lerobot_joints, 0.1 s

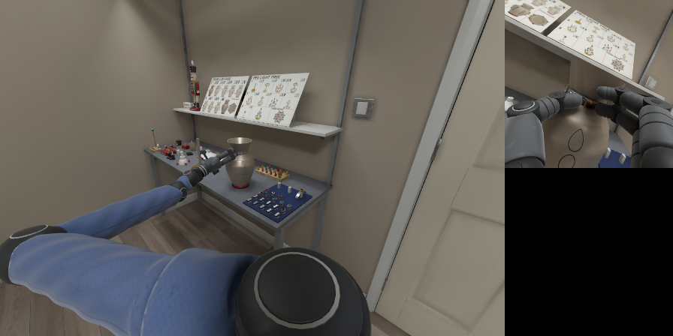R joints 82 -2 99 99 -22 20 -18, 488 -994 969, -41 -87 27, -79 49 38, 20, tips 0 -22 159, 15 20 160, -15 21 160. Torso joints 431. Base. Head -72 22. Camera 85 -94 1284, 28 -88 -39, -95 -31 0
{"j1.pos": 81.7, "j2.pos": -2.2, "j3.pos": 99.4, "j4.pos": 99.4, "j5.pos": -21.6, "j6.pos": 20.0, "j7.pos": -17.9, "grip.pos": 13, "thumb_x.pos": 0.0, "thumb_y.pos": -22.1, "thumb_z.pos": 158.7, "index_x.pos": 15.2, "index_y.pos": 20.5, "index_z.pos": 159.8, "middle_x.pos": -15.2, "middle_y.pos": 21.2, "middle_z.pos": 160.3, "t1.pos": 431.2, "forward.pos": 0.0, "left.pos": 0.0, "turn_left.pos": 0.0, "pan.pos": -72.2, "tilt.pos": 22.3}

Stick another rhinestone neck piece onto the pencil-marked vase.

{"j1.pos": 81.5, "j2.pos": -2.4, "j3.pos": 99.5, "j4.pos": 99.5, "j5.pos": -21.6, "j6.pos": 20.3, "j7.pos": -17.7, "grip.pos": 14, "thumb_x.pos": 0.0, "thumb_y.pos": -22.4, "thumb_z.pos": 158.1, "index_x.pos": 15.2, "index_y.pos": 20.2, "index_z.pos": 159.6, "middle_x.pos": -15.2, "middle_y.pos": 21.2, "middle_z.pos": 159.5, "t1.pos": 431.2, "forward.pos": 0.0, "left.pos": 0.0, "turn_left.pos": 0.0, "pan.pos": -72.1, "tilt.pos": 22.4}
